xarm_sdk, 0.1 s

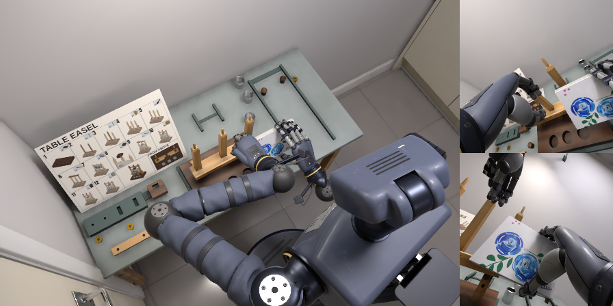R 401 -167 182, 94 1 -35, 35 -14 92, 96, tips 15 -20 119, 22 112 121, 4 111 123, -12 111 120, -28 105 101. L 424 -33 267, 32 -4 -95, -94 12 -33, 30, tips 15 -24 124, 24 -70 125, 7 -69 126, -10 -40 66, -21 -39 60. Base. Camera 105 339 1405, 28 -27 -92, -67 -74 1
right.set_servo_cartesian([401.4, -167.2, 182.5, 111.0, -7.9, 87.6])
right.set_gripper_position(850)
right.move_thumb(14.5, -19.8, 119.3)
right.move_index(21.5, 112.1, 120.7)
right.move_middle(4.1, 110.9, 122.8)
right.move_ring(-12.0, 110.8, 119.6)
right.move_little(-27.8, 105.4, 101.3)
left.set_servo_cartesian([423.5, -32.9, 267.4, -161.0, -0.1, -97.0])
left.set_gripper_position(268)
left.move_thumb(15.1, -24.1, 124.4)
left.move_index(24.0, -69.7, 125.1)
left.move_middle(6.6, -69.1, 125.7)
left.move_ring(-9.9, -40.1, 66.0)
left.move_little(-21.0, -38.8, 59.8)
base.move(0.0, 0.0, 0.0)

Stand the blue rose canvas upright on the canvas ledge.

right.set_servo_cartesian([409.7, -121.9, 179.1, 103.4, -4.3, 89.7])
right.move_thumb(11.5, 2.1, 124.4)
right.move_index(21.0, 95.4, 125.9)
right.move_middle(4.4, 100.6, 124.6)
right.move_ring(-11.1, 103.8, 121.6)
right.move_little(-28.0, 104.0, 102.0)
left.set_servo_cartesian([423.7, -32.8, 267.6, -161.0, -0.1, -97.1])
left.set_gripper_position(266)
left.move_thumb(15.2, -24.0, 124.4)
left.move_ring(-10.0, -40.1, 65.8)
left.move_little(-20.7, -38.8, 59.8)
